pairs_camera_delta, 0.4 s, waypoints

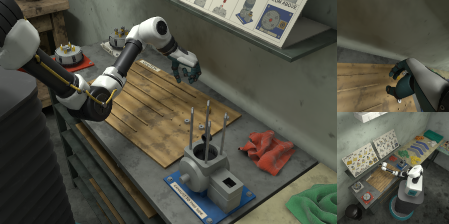R 58 -115 1197, 0 79 61, 99 -8 10, 26, tips 15 26 125, 23 67 125, 6 67 126, -10 40 66, -22 39 60. Base. Camera 759, 0 -79 -61

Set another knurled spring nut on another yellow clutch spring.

position x=+85 y=+56 z=-26 rotation rx=-0.2 ry=-20.6 rz=-16.0 thumb thumb_x=+0 thumb_y=+0 thumb_z=+0 index index_x=+0 index_y=+0 index_z=+0 middle middle_x=+0 middle_y=+0 middle_z=+0 ring ring_x=+0 ring_y=+0 ring_z=-1 little little_x=+0 little_y=+0 little_z=+0 | base forward=+0 left=+0 turn_left=+0.0
